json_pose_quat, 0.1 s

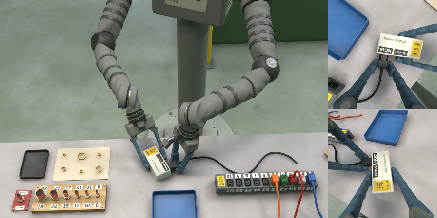R 705 100 24, 38 52 -76, 78 -63 -4, 55. L 691 184 25, 17 -16 -97, -66 -75 1, 29. Camera 1470 491 1310, -59 -27 -76, -37 93 -3
{"right": {"position": [0.705, 0.100, 0.024], "rotation": [0.166, -0.850, -0.399, -0.302], "gripper": 0.055}, "left": {"position": [0.691, 0.184, 0.025], "rotation": [0.045, 0.930, -0.349, 0.111], "gripper": 0.029}}

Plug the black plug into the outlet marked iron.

{"right": {"position": [0.705, 0.102, 0.024], "rotation": [0.167, -0.848, -0.403, -0.301], "gripper": 0.045}, "left": {"position": [0.698, 0.178, 0.025], "rotation": [0.044, 0.930, -0.348, 0.110], "gripper": 0.000}}
